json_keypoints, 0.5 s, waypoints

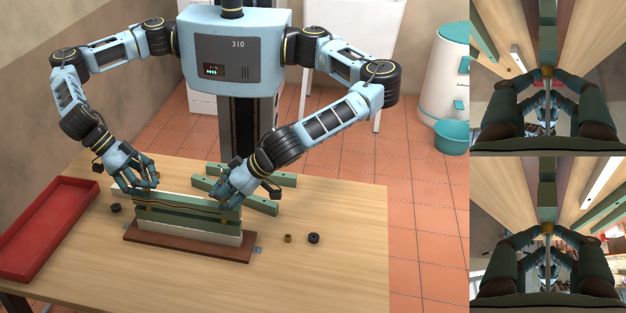R 523 -91 164, 0 67 -74, -100 0 0, 14, tips 18 -15 131, 19 15 131, -19 7 128, -19 -7 128. L 523 89 165, 0 -67 -74, 100 0 0, 14, tips 19 15 131, 19 -15 131, -19 -8 128, -19 8 128. Base. Camera 1229 346 839, -77 -23 -60, -26 96 -4
{"right": {"points": [523.3, -171.7, 253.1, 540.4, -91.4, 163.9, 506.2, -91.5, 163.8], "thumb": [18.5, -15.4, 131.4], "index": [18.6, 15.0, 131.0], "middle": [-18.6, 6.6, 128.4], "ring": [-18.6, -7.1, 128.3]}, "left": {"points": [522.3, 169.5, 254.6, 539.8, 89.4, 165.3, 505.5, 89.4, 165.2], "thumb": [18.9, 15.3, 130.6], "index": [18.6, -15.2, 131.0], "middle": [-18.6, -7.6, 127.5], "ring": [-18.6, 8.0, 128.1]}, "base": [0.0, 0.0, 0.000]}

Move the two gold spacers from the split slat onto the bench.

{"right": {"points": [523.5, -171.2, 295.9, 533.5, -91.0, 206.7, 513.5, -91.0, 206.6], "thumb": [18.4, -8.3, 129.2], "index": [18.6, 5.2, 126.8], "middle": [-18.6, 4.0, 127.6], "ring": [-18.6, -4.5, 127.5]}, "left": {"points": [522.6, 170.9, 296.6, 533.1, 90.1, 208.0, 513.1, 89.9, 208.0], "thumb": [18.9, 9.4, 128.7], "index": [18.6, -5.2, 127.0], "middle": [-18.6, -7.5, 127.9], "ring": [-18.6, 7.4, 127.9]}, "base": [0.3, -0.3, 0.000]}
